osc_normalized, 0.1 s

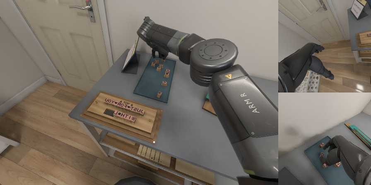R 772 -268 54, 38 -2 -93, -5 -100 0, 16, tips 15 25 124, 15 69 126, 6 43 74, -10 40 66, -22 40 59. L 385 334 276, 0 0 -100, -100 0 0, 96, tips 15 12 123, 21 -106 124, 4 -106 125, -13 -107 122, -28 -104 102. Base. Head -12 35. Camera 199 -16 405, 64 -17 -75, -20 -98 5

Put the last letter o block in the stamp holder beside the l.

[0.001, 0.004, -0.037, 0.000, 0.000, 0.000, 0.65, 0.000, 0.000, 0.000, 0.000, 0.000, 0.000, 0.000, 0.000, 0.000, 0.000, 0.000, 0.000, 0.000, 0.000, 0.000, 0.000, 0.000, 0.000, 0.000, 0.000, 0.000, -1.00, 0.000, 0.000, 0.000, 0.000, 0.000, 0.000, 0.000, 0.000, 0.000, 0.000, 0.000, 0.000, 0.000, 0.000, 0.000, 0.000, 0.000, 0.000, 0.000, 0.000]
